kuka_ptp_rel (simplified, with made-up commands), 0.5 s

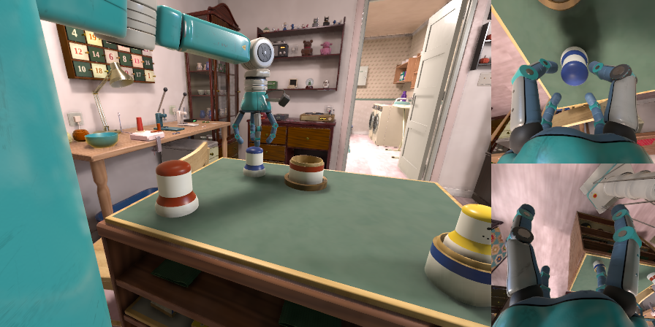R joints 95 73 -63 122 116 -98 -17, 346 -236 1239, 0 0 -100, 0 100 0, 126, tips 0 -73 123, 72 0 123, 0 72 123, -72 0 123. L joints 75 77 -80 65 -79 83 -117, 505 550 1083, 0 0 -100, -50 -86 0, 63, tips 0 38 123, 38 0 123, 0 -38 123, -38 0 123. Torso joints 562. Base. Head 54 17. Camera 131 76 1201, 56 77 -30, 81 -59 0

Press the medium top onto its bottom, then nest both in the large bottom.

R: PTP_REL {A1 0.08, A2 0.03, A3 0.05, A4 -0.09, A5 0.10, A6 -0.10, A7 -0.06}
L: PTP_REL {A1 -1.58, A2 -0.83, A3 -4.21, A4 0.75, A5 1.39, A6 -5.64, A7 0.28}
L: GRIP(62.5)
SET_torso({t1 -0.9})
